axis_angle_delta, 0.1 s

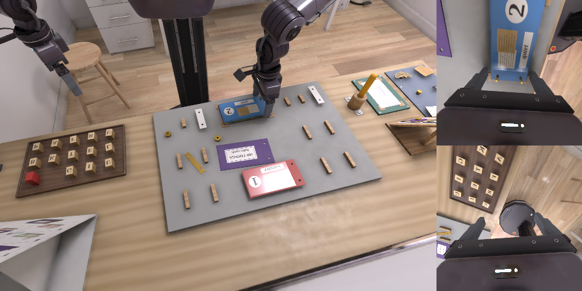R 350 -284 184, 0 0 -100, -76 -65 0, 110. L 330 270 38, 0 0 -100, -98 -22 0, 92. Base. Camera 871 122 629, -54 0 -84, 3 100 -2

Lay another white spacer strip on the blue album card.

left position: 0.0 -0.1 0.6; rotation: -0.49 -0.85 -0.19 0.1
base: 0.0 0.0 0.0
